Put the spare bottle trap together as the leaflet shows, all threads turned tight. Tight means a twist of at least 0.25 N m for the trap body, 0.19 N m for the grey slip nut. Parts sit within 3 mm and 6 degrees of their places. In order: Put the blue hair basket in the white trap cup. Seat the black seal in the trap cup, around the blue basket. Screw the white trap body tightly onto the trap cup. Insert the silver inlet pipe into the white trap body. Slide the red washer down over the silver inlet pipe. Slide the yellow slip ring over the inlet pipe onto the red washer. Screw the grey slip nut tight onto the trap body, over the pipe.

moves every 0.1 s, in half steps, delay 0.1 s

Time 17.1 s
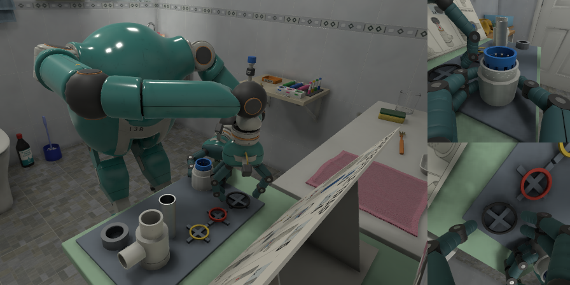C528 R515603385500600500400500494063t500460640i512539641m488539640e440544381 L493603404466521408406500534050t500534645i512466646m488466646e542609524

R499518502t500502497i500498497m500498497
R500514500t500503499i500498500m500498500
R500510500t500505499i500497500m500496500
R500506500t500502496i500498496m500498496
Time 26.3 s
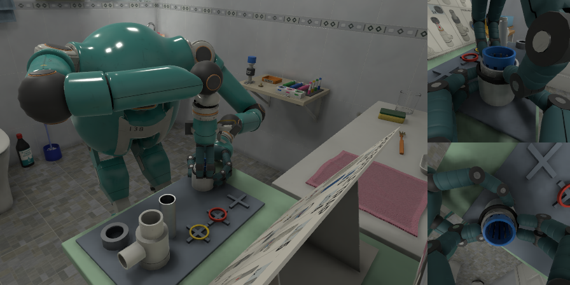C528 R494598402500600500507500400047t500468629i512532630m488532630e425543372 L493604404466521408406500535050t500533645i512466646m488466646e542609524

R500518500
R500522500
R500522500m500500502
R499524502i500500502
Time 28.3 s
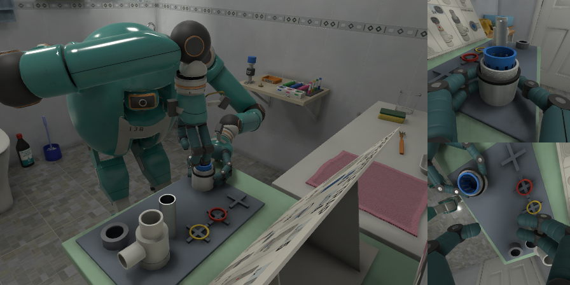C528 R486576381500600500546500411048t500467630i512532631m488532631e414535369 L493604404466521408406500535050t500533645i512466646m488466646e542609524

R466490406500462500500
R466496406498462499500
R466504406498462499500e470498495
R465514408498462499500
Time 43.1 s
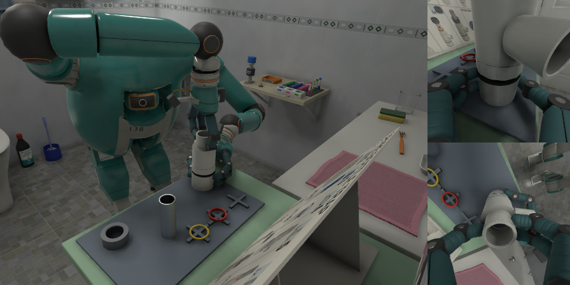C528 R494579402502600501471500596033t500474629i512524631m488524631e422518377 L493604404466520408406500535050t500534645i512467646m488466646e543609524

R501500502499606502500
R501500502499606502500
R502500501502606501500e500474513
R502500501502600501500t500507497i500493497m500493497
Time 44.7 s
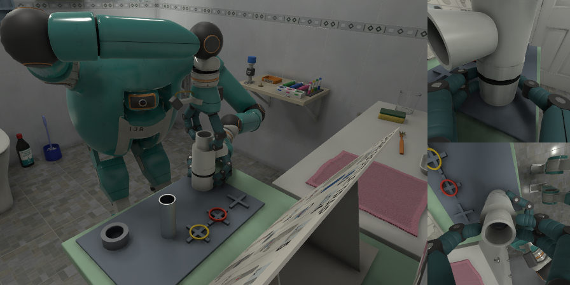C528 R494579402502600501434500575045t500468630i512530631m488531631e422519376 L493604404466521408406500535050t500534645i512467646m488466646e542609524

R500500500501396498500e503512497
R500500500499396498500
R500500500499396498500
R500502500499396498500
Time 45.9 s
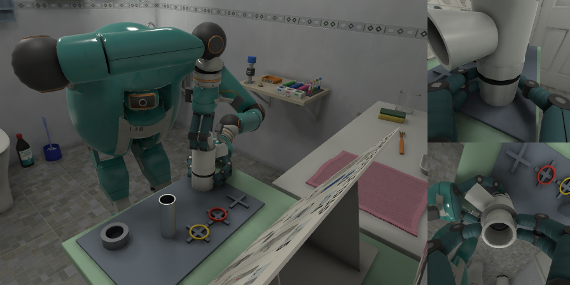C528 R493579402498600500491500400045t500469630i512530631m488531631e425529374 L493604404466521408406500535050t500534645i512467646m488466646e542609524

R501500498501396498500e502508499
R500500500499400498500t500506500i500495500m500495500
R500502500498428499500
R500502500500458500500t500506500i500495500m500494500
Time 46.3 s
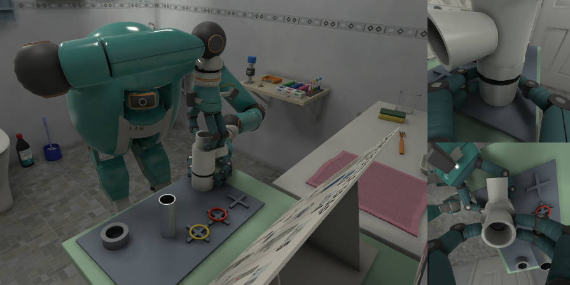C528 R493579402498600499560500420040t500471630i512528631m488529631e425531374 L493604404466521408406500535050t500534645i512467646m488466646e542608524

R502500501500482500500t500499500i500495500m500495500
R501500498i500499499m500494499
R501500498500500500500t500502498i500497499m500497499
Rt500508496i500495497m500496497
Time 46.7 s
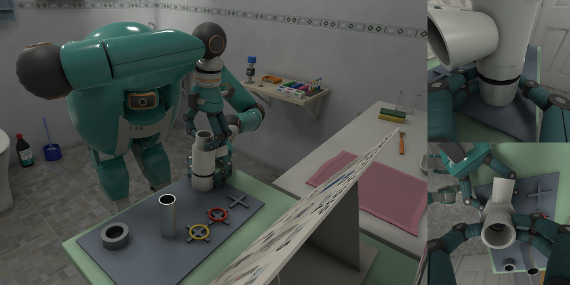C528 R494579402498600498569500428036t500471630i512525631m488524631e426532374 L493604404466520408406500535050t500534645i512467646m488466646e542609524

Rt500510495i500494497m500495497
Rt500507497i500496498m500496498
R500498500500508500500t500508497i500494498m500494498
R500498500500544500500i500493498
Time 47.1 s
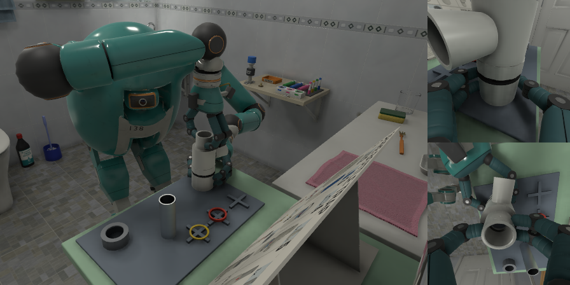C528 R494579402498600499569500427033t500474629i512524630m488524630e426532374 L493604404466520408406500535050t500534645i512467646m488466646e542609524

R500498500499584502500m500493498
R500498500501602502500t500508497e497484503 Le500502500
R500500500501606502500
R500500500501608502500m500493497
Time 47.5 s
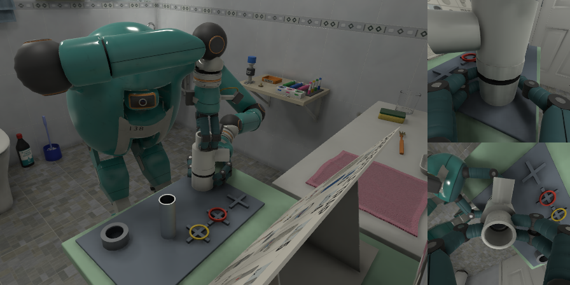C528 R494579402498600500515500401033t500474629i512524630m488524631e425531374 L493604404466520408406500535050t500534645i512467646m488466646e542609524

R500500500501608502500t500509496i500492497
R500500500501608502500m500492497
R499500502501608502500e493482502
R502500501499608502500
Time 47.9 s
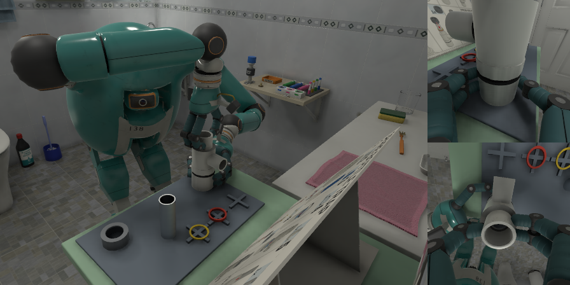C528 R494579402498600501440500420033t500474629i512524630m488524631e424529374 L493604404466520408406500535050t500534645i512467646m488466646e542609524

R501498502499606502500
R502498501502606501500t500510496
R500500500502608501500i500491497
R500500500501608502500m500491496
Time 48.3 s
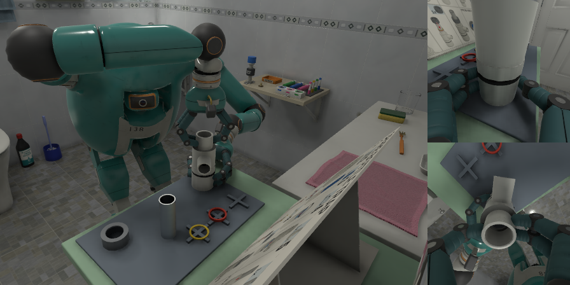C528 R494579402500600502401500487033t500474629i512524630m488524631e423525375 L493604404466521408406500535050t500534645i512467646m488466646e543609524

R500498500501608502500e494478505
R502498501499606502500
R500500500499606502500
R501500502502608501500
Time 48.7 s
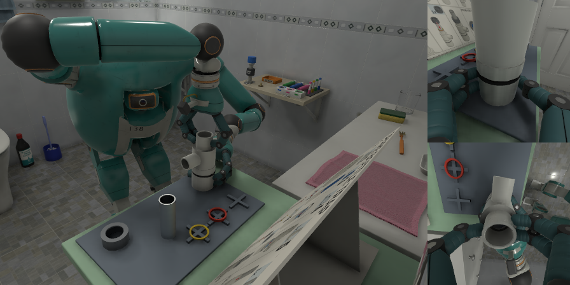C528 R494579402501600501421500562033t500474629i512524631m488524631e422521376 L493604404466520408406500535050t500534645i512467646m488466646e542609524

R500500500502608501500
R500498500501608502500e499474510
R500498500501606502500
R501498502501606502500
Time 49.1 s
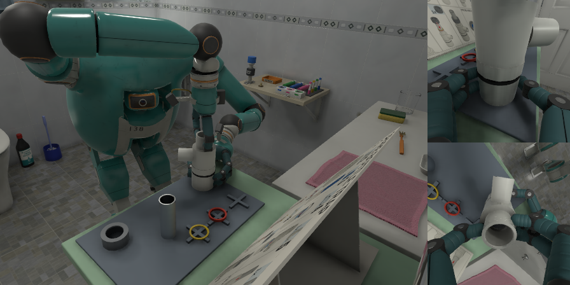C528 R494579402502600500490500599033t500474629i512524631m488524631e421517377 L493604404466520408406500535050t500534645i512467646m488466646e542609524

R502500501501608502500
R502500501501608502500
R500500500501600502500t500508497i500493497m500493497
R500500500500560500500t500503499i500498499m500498499
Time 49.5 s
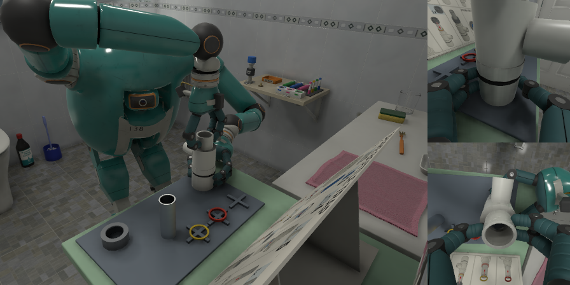C528 R494579402501600498563500578033t500474629i512524631m488524631e422513379 L493604404466520408406500535050t500534645i512467646m488466646e542609524

R502500501500510500500t500499500i500501500m500501500
R500498500501456498500t500498500i500502500m500502500
R500500500501414498500t500497500i500504500m500503500e496512493
R501502498499396498500t500496501i500505500m500505500
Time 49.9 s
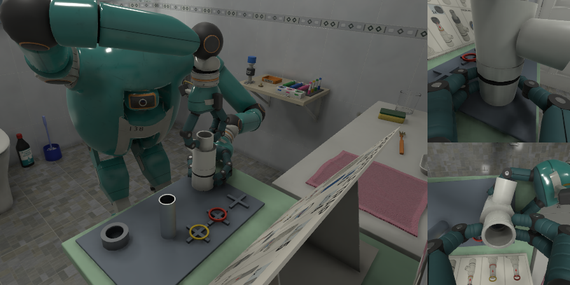C528 R494579402502600499559500581037t500471629i512525631m488525631e422513379 L493604404466520408406500535050t500534645i512467646m488466646e542609524

R502500501499394498500t500496501i500505500m500505500
R500500500499394498500t500496501
R499500498498394499500t500500499
R499500498500392500500t500501499
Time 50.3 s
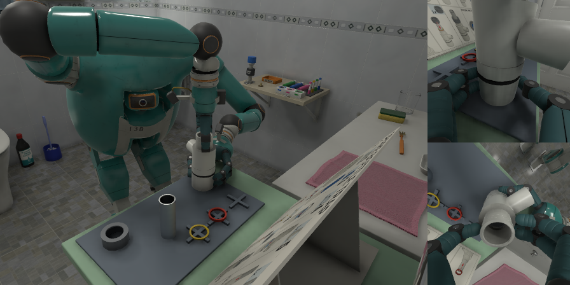C528 R494579402503600500484500599046t500467630i512530631m488530631e421517377 L493604404466521408406500535050t500534645i512467646m488466646e542609524

R500502500501392498500e502516494
R500502500499394498500
R500500500499394498500
R500500500501394498500
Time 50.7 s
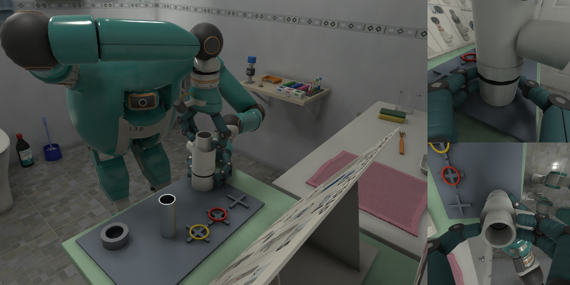C528 R494579402501600501418500558045t500468629i512530631m488531631e422521376 L493604404466521408406500535050t500534645i512467646m488466646e542609524

R500500500501394498500
R500500500499394498500
R501500498499394498500e502508499
R501502498499392498500
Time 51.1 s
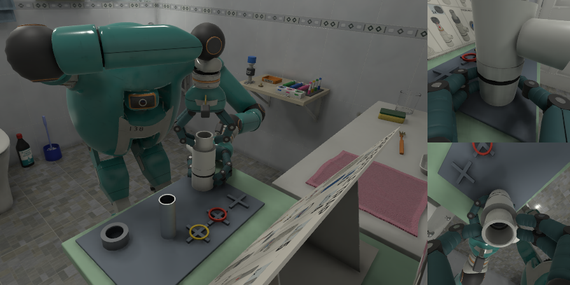C528 R494579402500600502402500482045t500468629i512530631m488531631e423525375 L493604404466521408406500535050t500534645i512467646m488466646e542609524

R500502500499394498500
R500502500501394498500
R500500500501394498500
R498500499499394498500
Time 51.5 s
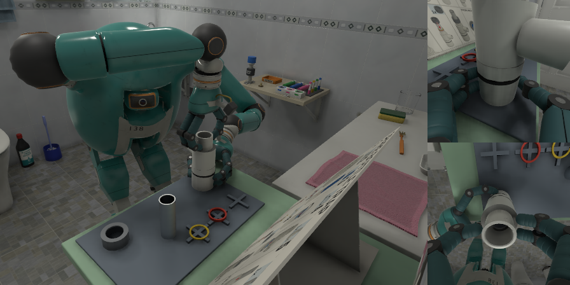C528 R494579402498600502443500418045t500468629i512530631m488531631e424528375 L493604404466521408406500535050t500534645i512467646m488466646e542609524

R498500499499392498500e501508498
R500500500499392498500
R502500501499394498500
R500502500501394498500
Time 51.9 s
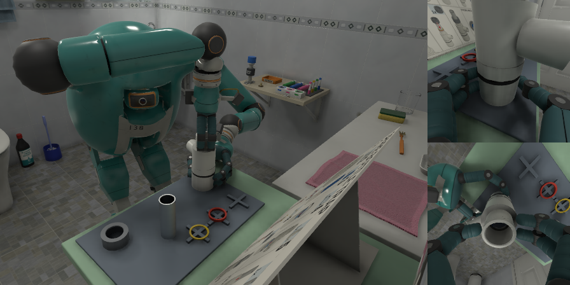C528 R494579402498600499519500402045t500468629i512530631m488531631e425530374 L493604404466520408406500535050t500534645i512467646m488466646e542608524

R501500498501400498500t500506500i500495499m500495499
R501500498500426500500
R500500500500458500500t500506500i500495500m500495500
R500500500500482500500t500499500i500495500m500495500
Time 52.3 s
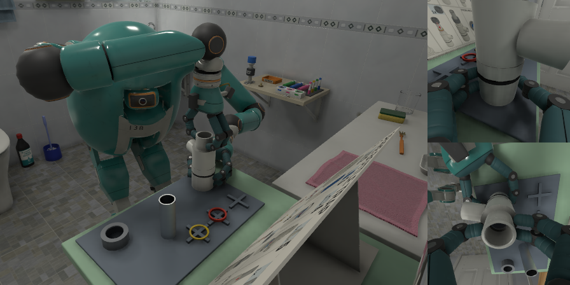C528 R494579402498600499573500432037t500473629i512527630m488527630e426533374 L493604404466520408406500535050t500534645i512467646m488466646e542608524

Ri500495500m500498500
Rt500499500i500499500m500499500
Rt500504498i500498499m500498499
Rt500509497i500496498m500495498
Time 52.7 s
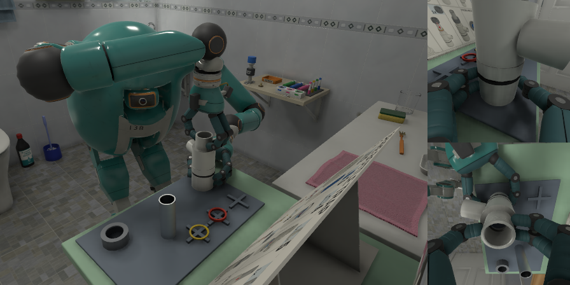C528 R494579402498600499576500435036t500471630i512524631m488525631e426533374 L493604404466520408406500535050t500534645i512467646m488466646e542608524

Rt500511496i500493497m500493497
R500500500500506500500t500512495i500491496m500491496
R500500500500542500500t500517491i500486493m500485493e496490499
R500500500499580502500t500518491i500485493m500484493
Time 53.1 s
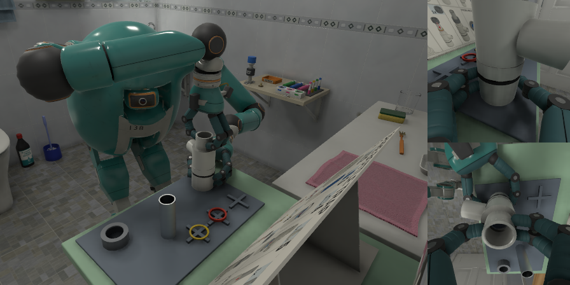C528 R494579402498600499573500431033t500474629i512524630m488525630e426533374 L493604404466520408406500535050t500534645i512467646m488466646e542608524

R500500500499598502500t500519490i500483492m500482492
R501500498501600502500
R500500500501600502500
R500500500501600502500e495482503
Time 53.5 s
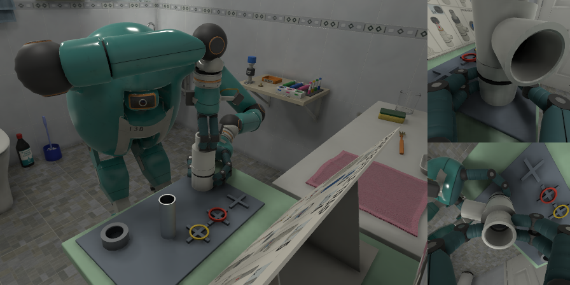C528 R494579402498600500510500401033t500474629i512524630m488525630e425531374 L493604404466521408406500535050t500534645i512467646m488466646e542609524

R500500500500602500500
R500500500501602502500
R500500500501600502500
R499500502501600502500
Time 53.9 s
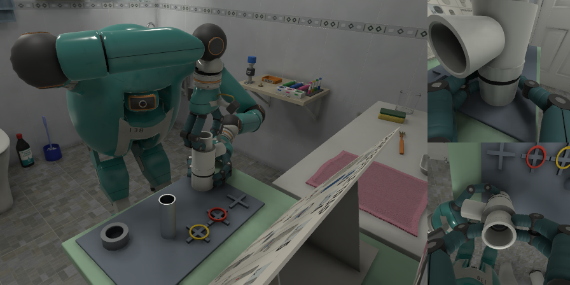C528 R494579402498600501439500420033t500474629i512524630m488525630e424528375 L493604404466521408406500535050t500534645i512467646m488466646e543610524

R499500502500602500500
R500500500500602500500
R500500500501602502500
R502500501501600502500e495482503
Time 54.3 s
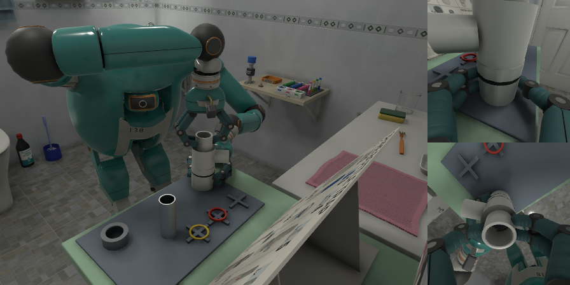C528 R494580402500600502401500483033t500474629i512524630m488525631e423526375 L493604404466520408406500535050t500534645i512467646m488466646e543610524

R502500501501600502500
R500500500501600502500
R500500500501602502500
R499500502499596502500
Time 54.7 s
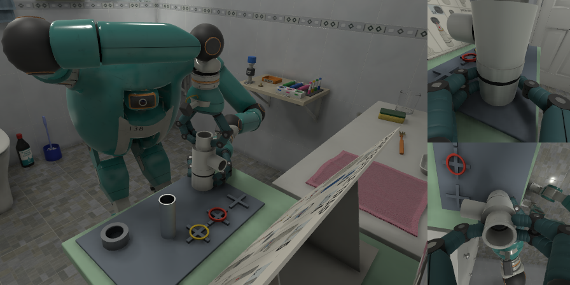C528 R494580402501600502416500555033t500475629i512524630m488525631e422522375 L493604404466520408406500535050t500534645i512467646m488466646e542609524

R501500502500570500500e496482505
R501500502502544501500
R500500500502530501500
R500500500502526501500
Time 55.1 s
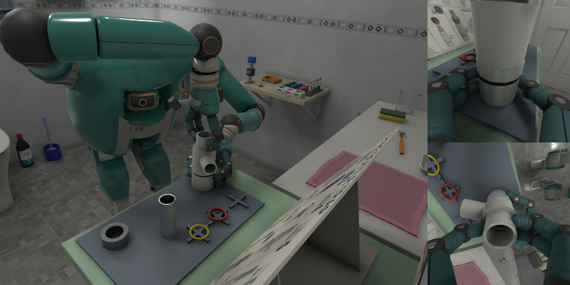C528 R494580402502600501451501587033t500475629i512524630m488525631e421519376 L493603404466520408406500535050t500534645i512467646m488466646e542609524

R502500501502526501500
R501500502501526502500
R501500502501526502500t500518491i500483492
R502500501502526501500
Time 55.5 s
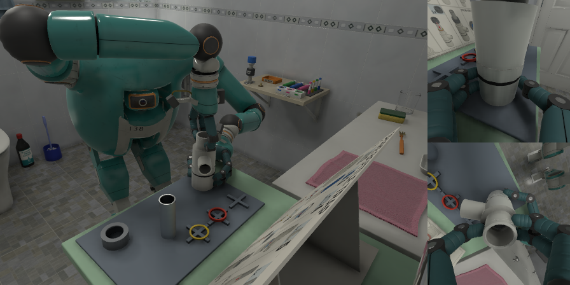C528 R494580402502600500469500595033t500475629i512524631m488525631e421518377 L493603404466520408406500535050t500534645i512467646m488466646e542609524

R502500501500526500500
R501500502500526500500
R501500502502526501500
R502500501502526501500
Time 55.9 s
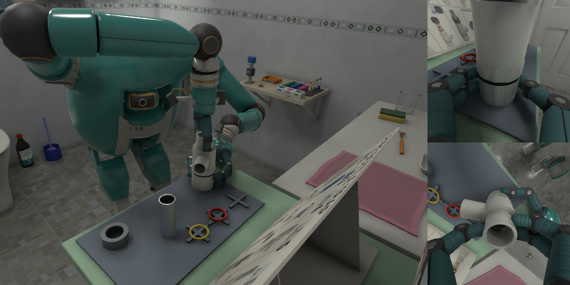C528 R494580402502600499488501599033t500475629i512524631m488525631e421517377 L493603404466520408406500535050t500534645i512467646m488466646e542609524

R502500501502526501500
R501500502502526501500
R502500501502526501500
R502500501502526501500
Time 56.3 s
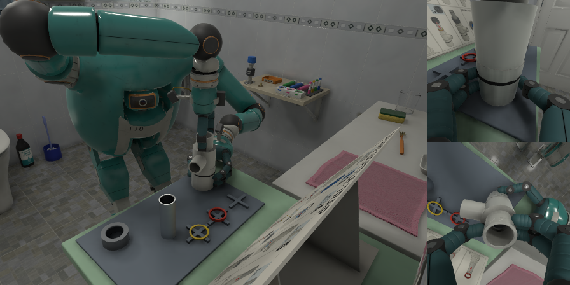C528 R494580402502600499508501600033t500475629i512524631m488525631e421516377 L493603404466520408406500535050t500534645i512467646m488466646e543609524

R502500501502526501500
R501500502502526501500
R502500501502520501500
R500500500500492500500 L500500500500500500500
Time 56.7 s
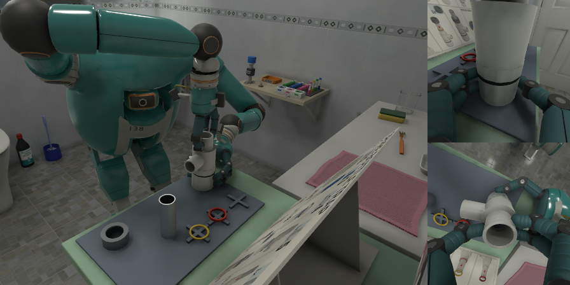C528 R493580402502600499526501596033t500475629i512524631m488525631e422516378 L493604404466520408406500535050t500534645i512467646m488466646e543608524

hold
hold
hold
hold
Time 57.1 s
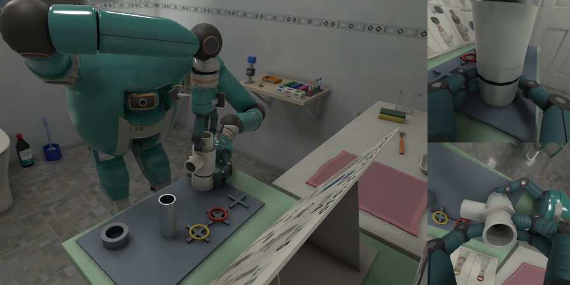C528 R493580402502600499521501598033t500475629i512524631m488525631e421516378 L493603404466520408406500535050t500534645i512467646m488466646e543609524

R500500500500512500500t500518492m500482490
R500500500500526500500
R502500501502534501500
R502500501502532501500
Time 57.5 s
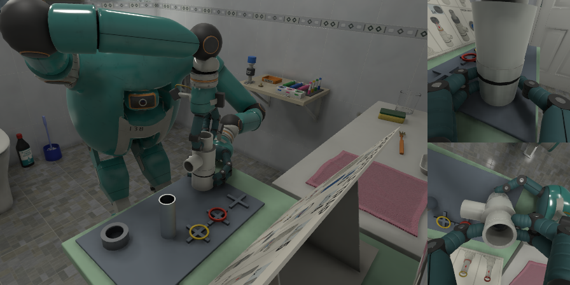C528 R493580402502600498533501594033t500474629i512524631m488524631e421515378 L493603404466520408406500535050t500534645i512467646m488466646e543608524

R500500500500520500500
hold
hold
R502500499502508501500
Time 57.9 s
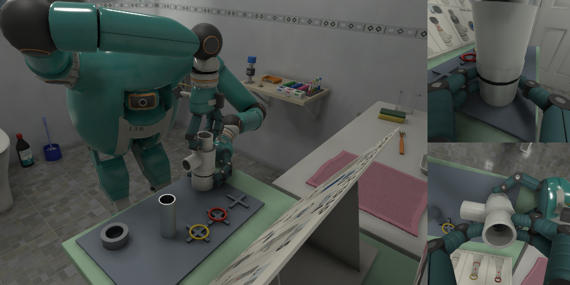C528 R493580402501600498544501590033t500474629i512524631m488524631e422515378 L493603404465520409407500536050t500534645i512467646m488466646e543608524

R502500501502514501500
R500500500500512500500
hold
hold
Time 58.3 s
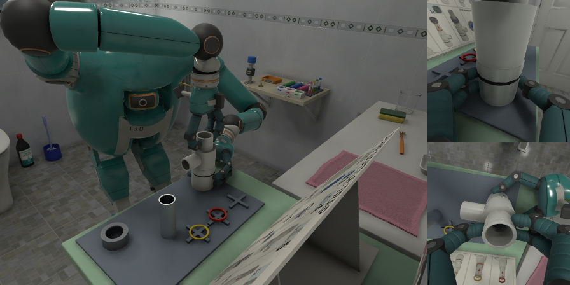C528 R493580402501600498549501587033t500474629i512524631m488524631e422514378 L493603404465520409407500536050t500534645i512467646m488466646e544608524

R500500500500500500500t500513495i500488495m500487494
Rt500505498i500496498m500495498
R502500501500500500500t500499500i500501500m500501500
R502496501501500498500t500498500i500502500m500502500
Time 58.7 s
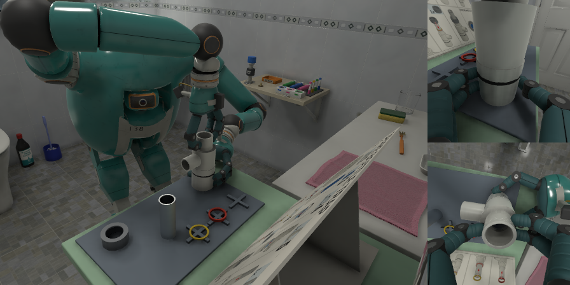C528 R493580402501600498548501588033t500474629i512524631m488524631e422514378 L493603404465520409407500536050t500534645i512467646m488466646e543608524

R500484500t500496500i500504500m500504500
R499468498500500500500t500500499i500500499m500501500
R494454486t500496500i500503500m500504500
R487448467500498500500t500501500i500501500m500500499
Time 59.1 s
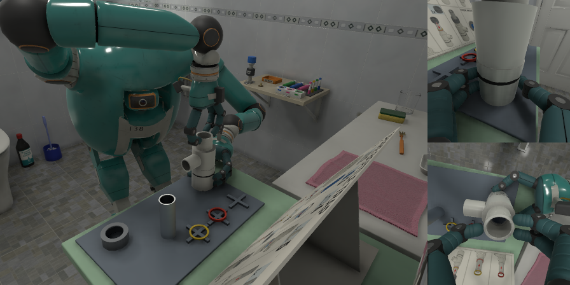C528 R493575401501600499547501588038t500471629i512526631m488527631e421513379 L493603404466520408406500535050t500534645i512467646m488466646e543608524

R477462439500492500500m500499500
R467484417500488500500m500499500
R463506407500484500500
R463520407499484502500e458518481
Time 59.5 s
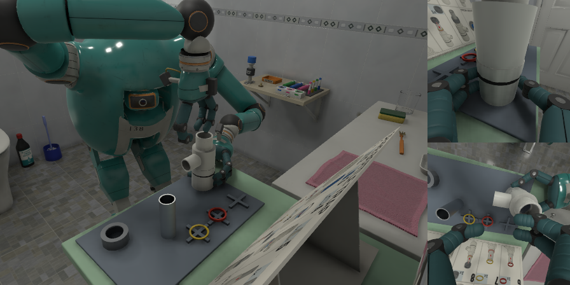C528 R488568387502600499542500591038t500472629i512527631m488527631e414512376 L493603404466520408406500535050t500534645i512467646m488466646e543609524

R465530408499484502500e463520483
R466536412500482500500
R468548419500482500500
R471554431499484502500
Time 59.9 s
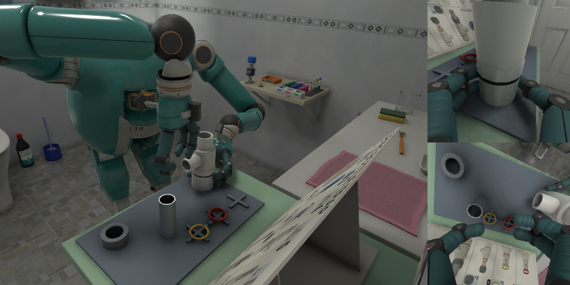C528 R480575368501600500529500596038t500472629i512527631m488527631e405517372 L493603404466520408406500535050t500534645i512467646m488466646e543608524

R482548457499486502500
R493536481500488500500
R499520496
hold
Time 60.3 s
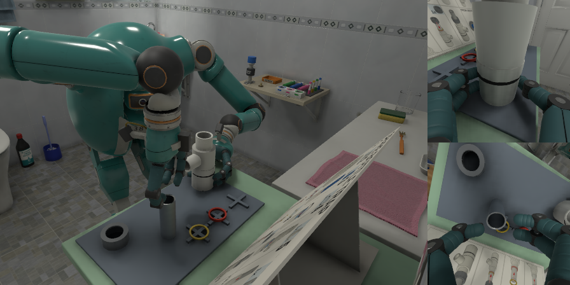C528 R477584360500600501520499598038t500472629i512527631m488527631e403523370 L493603404466520408406500535050t500534645i512467646m488466646e543608524

hold
hold
R501504498
R500512494
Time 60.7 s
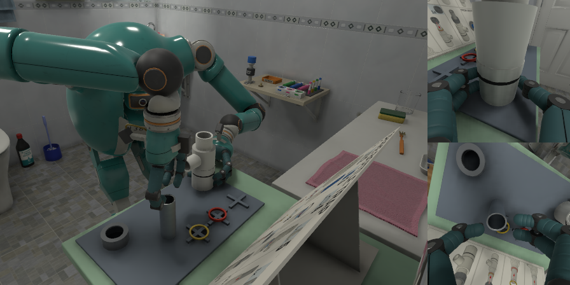C528 R477585360500600500520500598038t500472629i512527631m488527631e402524369 L493603404466520408406500535050t500534645i512467646m488466646e543608524

R500522494
R501530498
R500528500
R500522500500502500500t500503500i500496500m500496500
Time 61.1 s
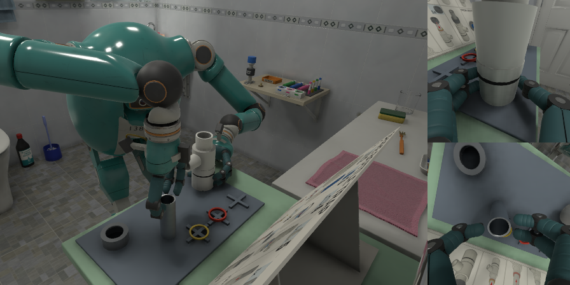C528 R477590359500600501520499598038t500472629i512527631m488527631e403526369 L493603404466520408406500535050t500534645i512467646m488466646e543608524

R500512500t500511500i500489500m500489500
Rt500501500i500498500m500498500
R498500499500498500500t500501500i500498500m500498500
Rt500497500i500499500m500499500
